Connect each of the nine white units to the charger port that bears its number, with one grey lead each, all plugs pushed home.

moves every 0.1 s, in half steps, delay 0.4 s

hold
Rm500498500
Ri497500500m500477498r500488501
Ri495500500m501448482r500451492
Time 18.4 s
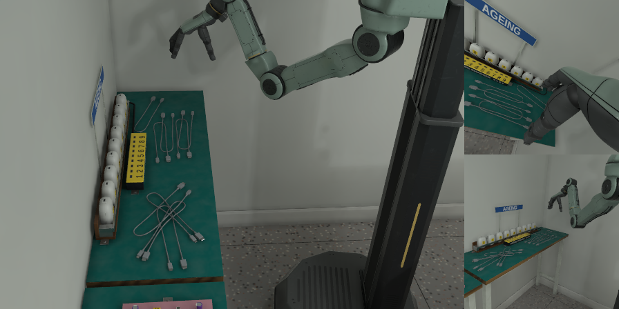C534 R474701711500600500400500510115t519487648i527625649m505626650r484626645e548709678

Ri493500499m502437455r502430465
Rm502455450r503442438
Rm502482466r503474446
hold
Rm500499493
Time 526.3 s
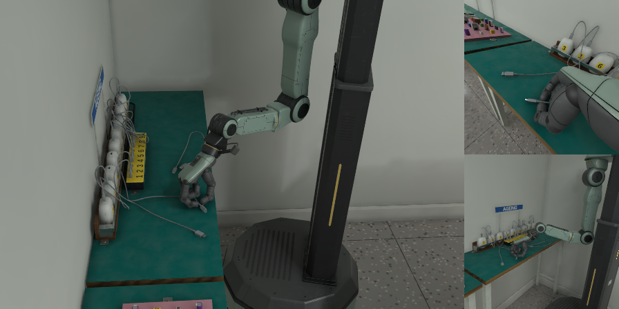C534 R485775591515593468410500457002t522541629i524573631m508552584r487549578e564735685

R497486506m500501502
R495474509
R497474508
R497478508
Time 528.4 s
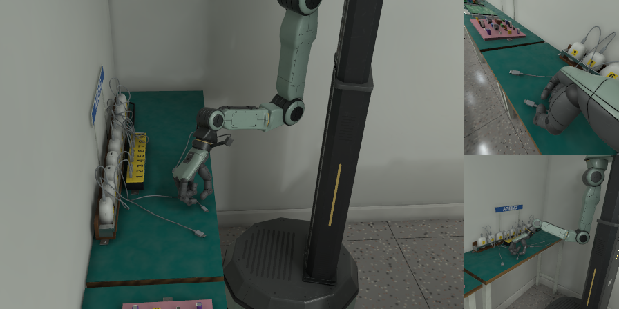C534 R485774591526593475421506439005t522539629i524574630m508553589r487548580e558735680

Rt500502500i500499501
Rt500505500i500496501
Ri500495500
Rt500504500i500495500
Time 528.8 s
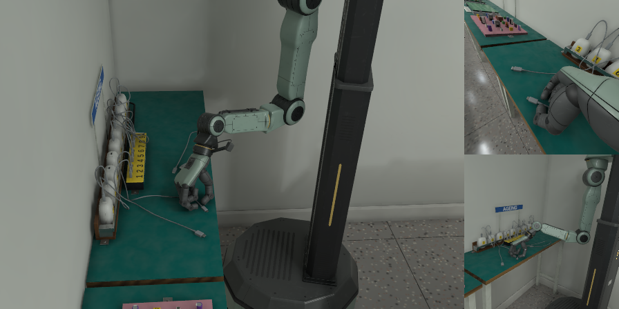C534 R486776591526593475421506439004t522539629i524573630m508553589r487548580e559735680

Rt500503500i500495500
Rt500503500i500495500
Rt500503500i500495500
Rt500504500
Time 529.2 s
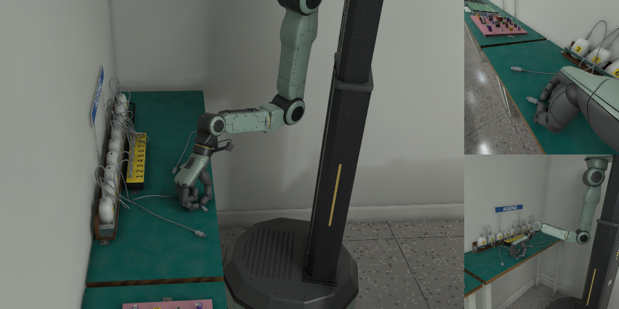C534 R486776591526593475421506439000t522544629i524569631m508553589r487548580e559735680

Rt500501500i500499500
R500502498t501503498i501496498m500500499r500500499
R500502498t501505497i501494497m500500496r500500497
R500496500t501506497i501494497r500500496
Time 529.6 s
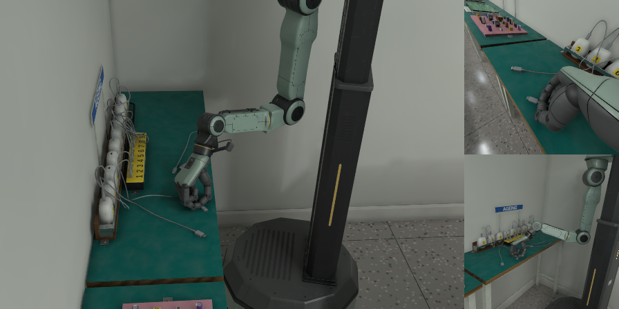C534 R486776591526593475421506439000t522547629i525564631m508553589r487548580e559735680

R498490502i501493496m500500496r500500496
R497484505m500500496r500500496
R493480505t501504497i501495497m500500496r500500497
R493478505m500500496r500501497
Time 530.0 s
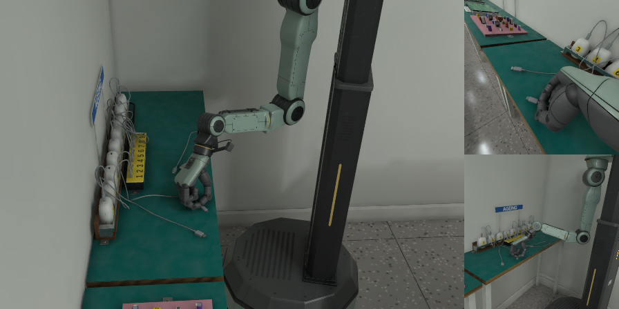C534 R486776591526593475421506439000t522547629i525564631m508553586r487548577e559735680

R495480505t501505498m500500496r500501497
R497486505r500501497
R496492503m500501497
R498494500r500501498
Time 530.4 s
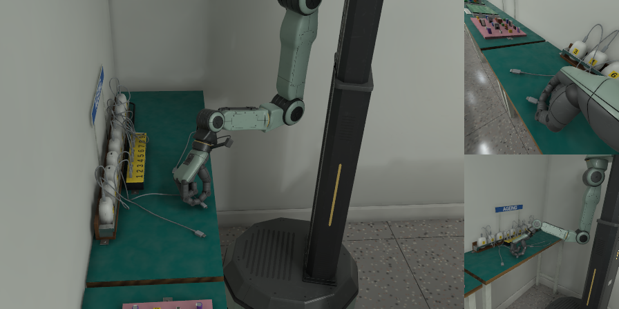C534 R485772592526593475421506440000t522546629i525564631m508553581r487549573e558735680

R500498500
hold
hold
R498478500503496508500
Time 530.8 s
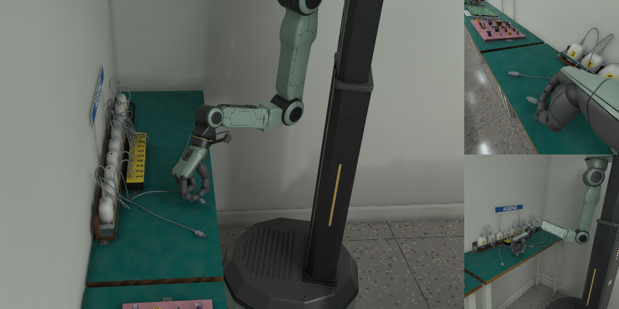C534 R484770592526593475421506440000t522547629i525564631m508554577r487550569e558735679

R490454503508494515500
R473430510513490524500t501505497r500501500
R456414518519484534500t501506497i501494497r500501499
R441412524521482539500t501507496i501493496m500500499
R431422529524480541500t501508496
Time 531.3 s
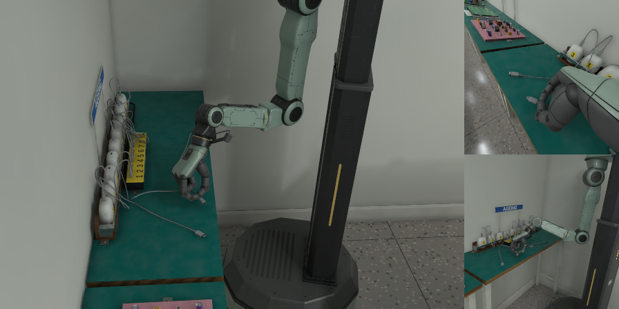C534 R483766593522595477421503438000t522547629i525564631m508554577r487550569e557735679

R424430533524480543500t501509495i502492495
R420438533524482543500t501510495i502491494
R416446536524482543500t501509496i502492495
R412452538524480545500t501509495i501491494
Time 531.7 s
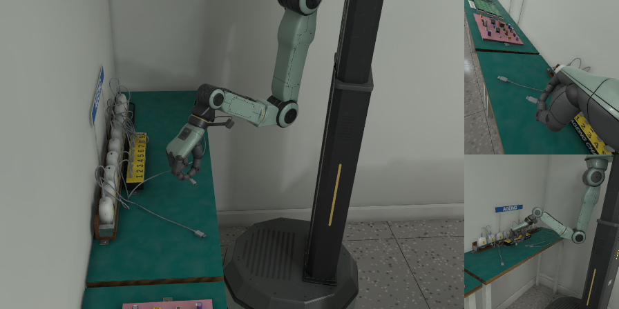C534 R472748598498600492430493429000t522547629i525564631m508554576r487551568e549735673

R413462540524480545500
R415470540522480545500t501510495
R416478538523480547500
R416488538525480547500
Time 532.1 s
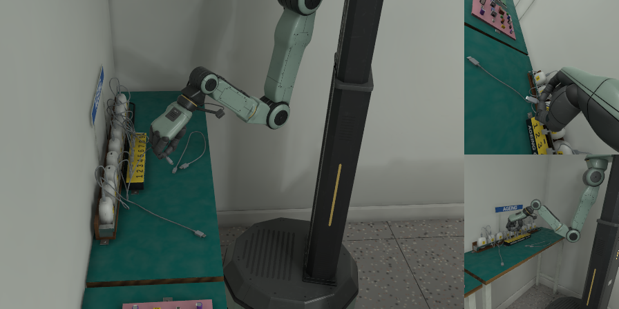C534 R452735606465593507445486418000t522547629i525564631m508554576r487551568e542733669

R420502537525480547500
R426516536522480545500
R440534530522482541500
R453550525519484538500
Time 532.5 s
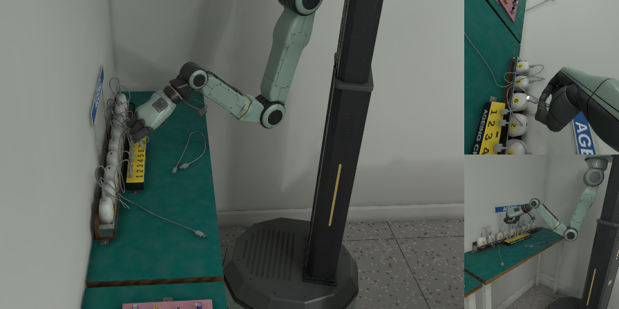C534 R431728615434574515464486408000t522547629i525564631m508554576r487551568e540733671

R472550516514488528500
R489540508506494517500
R498528502503496510500t501509495i502491495
R502518500t501506497i501494497
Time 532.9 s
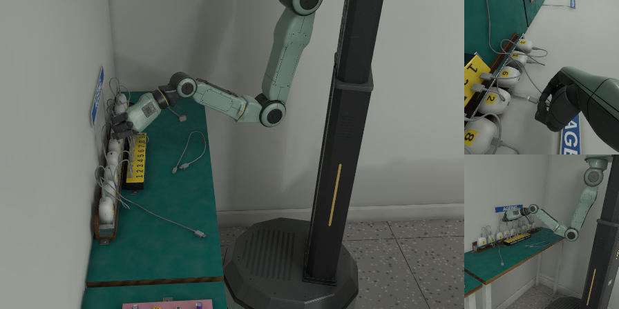C534 R414731622412546514482494402000t522547629i525564631m508554576r487551568e543734675

R500508500500498502500t501504497i501495497
R500504500500500502500
R500502500m500500501
hold
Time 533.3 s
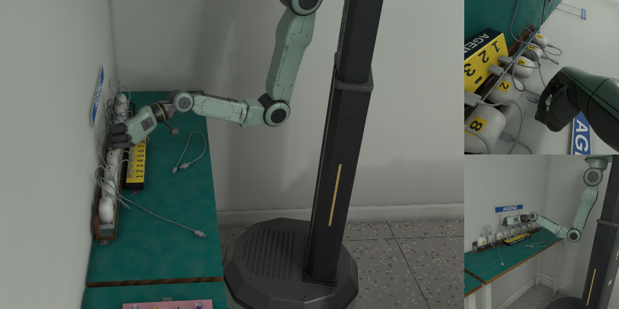C534 R411738624407534512487498401000t522547629i525564631m508554576r487551568e546734676

hold
R500502500500488500500
R500504502500478502500
R499502504500478502500
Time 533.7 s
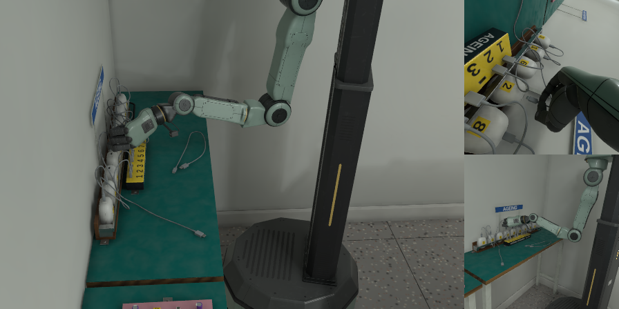C534 R411739624406533512487498401000t522546629i525564631m508554576r487551568e546734676

R500504502500478502500
R500506500500486502500
R500510500r500500501
R500512500
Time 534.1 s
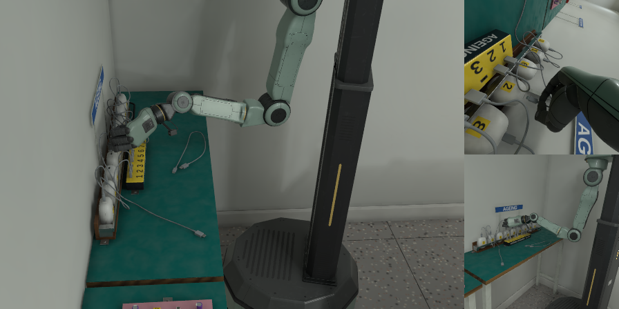C534 R411740624405532500499498400000t522546629i525564631m508554577r487551568e545734677

R500514502
R500514502t501505498
R500514500t501507498i501494497r500500499
Rt501507497i501493496m500500499
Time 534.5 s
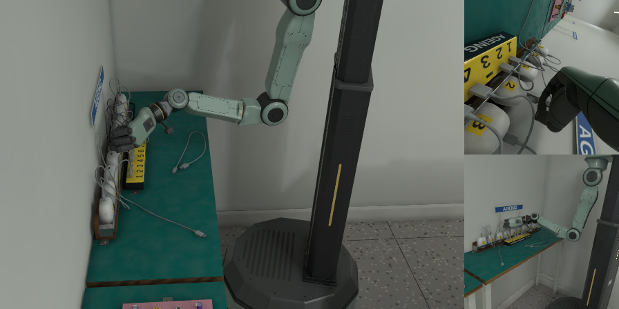C534 R411741624405531494506498400000t522546629i525564631m508554577r487551568e545734677

Rt501508496i502492495
Rt502509495i502491494
Ri502490494
hold
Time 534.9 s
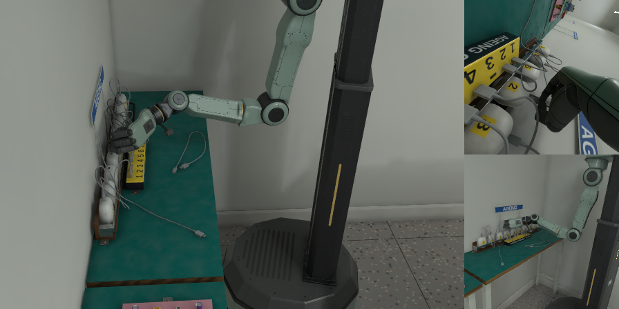C534 R411742624405530494505498400000t522547629i525564631m508554577r487551568e545734677

hold
hold
hold
R502516500t502511494i503488493
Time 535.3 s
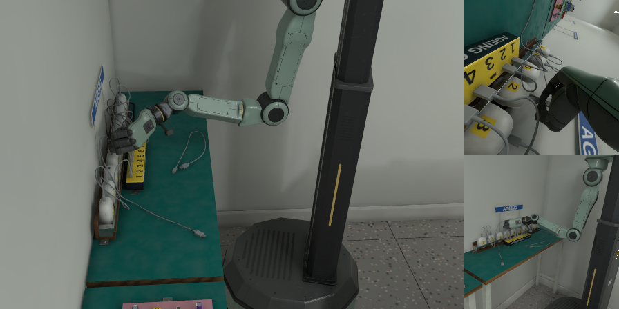C534 R411742624405530494505498400000t522547629i525564631m509554576r487551568e545734677

R502520500t503517490i504483489m500500501
Rt503518489i504482488
R500520502m499500500
Rt503519489m500500499
hold
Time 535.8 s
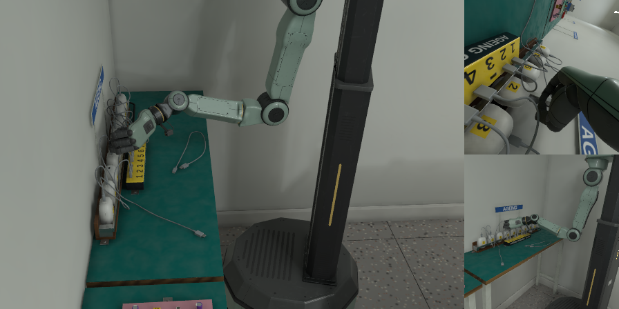C534 R411742624405530494505498400000t522547629i525564632m509554576r487551568e545734677

hold
R500522500
R500526500
R500528502
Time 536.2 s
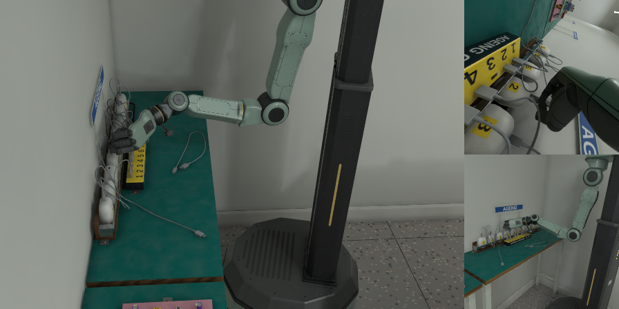C534 R411742624405530494505498400000t522548629i525564632m508554576r487551568e545734677

R500530502
R500532500
R502528500
R502528500501498496500
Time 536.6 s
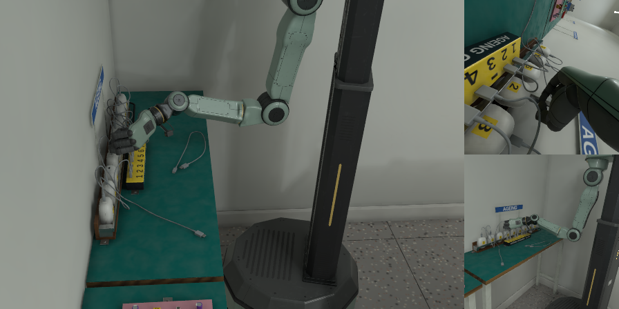C534 R411743624405530494505498400000t522548629i525565632m508554576r487551568e545734677

hold
hold
R500518498
R500510498i504481487
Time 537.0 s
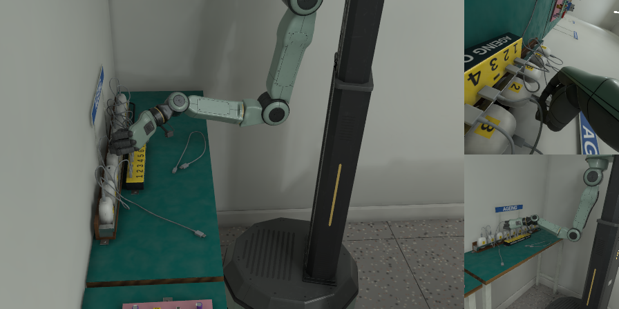C534 R411743624405530494506498400000t522548629i525565632m508554576r487551568e545734677

R500504500t503513492i503486491m500500503r500499502
R500500500t501506496i501494495m500499507r500497507
R500498500t501497499i500503498m499499512r500497509
R500496500t500493500i499508499m499499510r500498508
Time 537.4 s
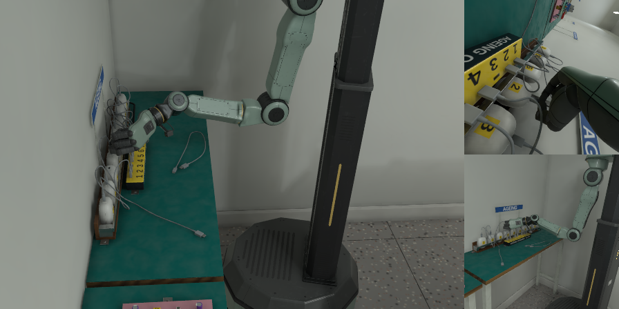C534 R411743624405531494506498400000t522548629i525564632m508554576r487551568e545734677

Rt500490500i499511499r500500506
Rt500493500i499507500m500500503
Rt500498500i500502500
hold
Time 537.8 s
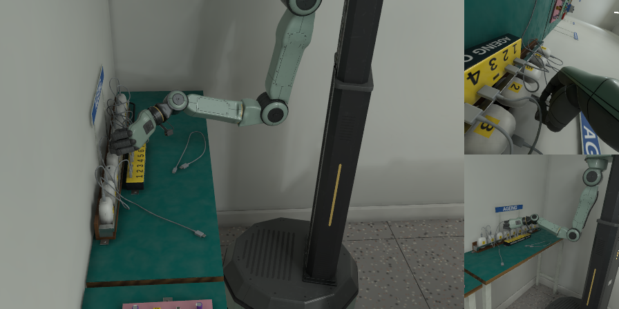C534 R411743624405532494506498400000t522545628i525568630m508552587r487548577e544734677

hold
R514494498
R529488494
R546488484500502498500
R559492472499502496500
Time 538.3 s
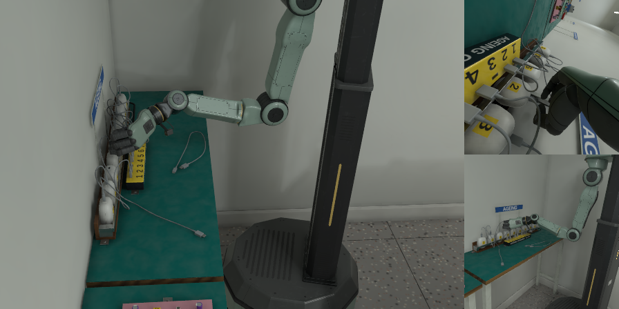C534 R411743624405531494506498400004t522539629i524574630m508552590r487548580e544734677

R561496461496504486500
R559500456491508477500
R554504454490510471500
R554508452490512469500
